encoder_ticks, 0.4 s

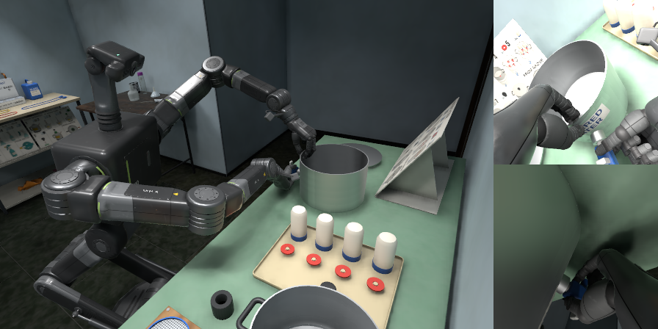R joints 87 -7 -95 67 69 -31 -165, 563 291 61, 40 92 -1, -1 -1 -100, 9, tips 15 31 124, 15 65 125, 6 45 62, -10 43 56, -22 42 51. L joints -40 132 39 92 112 -35 7, 596 282 133, 1 0 -100, -91 41 -1, 0, tips 15 -42 124, 20 -53 125, 7 -54 125, -10 -41 57, -21 -40 52. Torso joints 187. Base. Camera 622 -703 641, -21 85 -48, 98 19 -8
3042,1974,972,2808,2829,1699,171,9,15,31,124,15,65,125,6,45,62,-10,43,56,-22,42,51,1587,3552,2487,3100,3318,1654,2130,0,15,-42,124,20,-53,125,7,-54,125,-10,-41,57,-21,-40,52,187,0,0,2048

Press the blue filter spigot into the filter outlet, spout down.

3042,1976,975,2798,2848,1701,148,0,20,65,108,22,31,109,6,45,62,-10,43,55,-21,42,51,1588,3553,2487,3099,3318,1653,2131,0,20,-77,104,20,-36,117,5,-35,115,-10,-42,56,-21,-41,51,187,0,0,2048
